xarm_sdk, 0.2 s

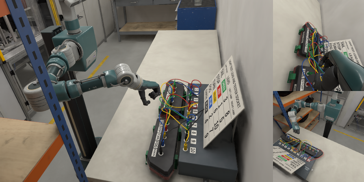R 534 -258 195, 28 -9 -96, 44 90 5, 11, tips 18 29 106, 17 66 108, 6 43 75, -10 41 66, -22 39 59. Base. Camera 731 -1020 788, -28 79 -55, 96 27 -10
arm.set_servo_cartesian([534.3, -258.3, 195.2, 177.3, 16.8, 153.2])
arm.set_gripper_position(96)
arm.move_thumb(17.5, 28.5, 106.4)
arm.move_index(17.4, 65.7, 107.9)
arm.move_middle(6.4, 43.0, 74.5)
arm.move_ring(-9.9, 40.6, 66.1)
arm.move_little(-21.7, 38.9, 59.3)
base.move(0.0, 0.0, 0.0)

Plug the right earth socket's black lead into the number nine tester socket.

arm.set_servo_cartesian([487.6, -219.7, 198.5, 177.8, 14.5, 145.9])
arm.set_gripper_position(99)
arm.move_thumb(17.9, 27.8, 106.1)
arm.move_index(17.2, 65.6, 107.9)
arm.move_middle(6.3, 43.2, 74.1)
arm.move_ring(-9.9, 40.6, 66.7)
arm.move_little(-21.2, 39.1, 59.0)
base.move(0.1, 0.0, 0.0)
